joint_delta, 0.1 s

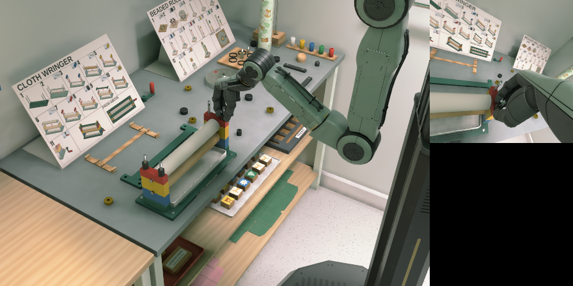R joints 16 -6 130 -16 -90 33, 475 -151 167, 8 8 -99, 61 -79 -1, 15, tips 20 39 149, 31 73 150, 8 73 149, -13 52 67. Torso joints 731. Base. Camera 206 1189 1119, 17 -77 -62, -98 -22 0

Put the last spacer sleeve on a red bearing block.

R500500500500500500514t500493500i500508500m500507500r500497508 B500500500
